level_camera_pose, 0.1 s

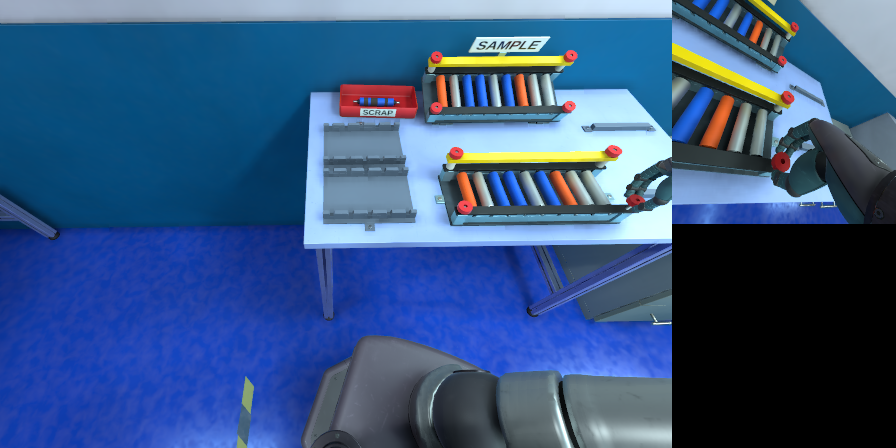R 637 506 377, 0 100 0, 34 0 94, 23, tips 15 28 124, 24 65 125, 6 66 125, -10 42 57, -22 41 53. Base. Camera 574, 0 85 53, 100 0 0
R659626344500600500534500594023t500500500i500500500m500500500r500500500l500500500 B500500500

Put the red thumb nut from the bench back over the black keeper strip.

R659628344500600500534500594008t500506499i499497499m500497499r500501500l501499500
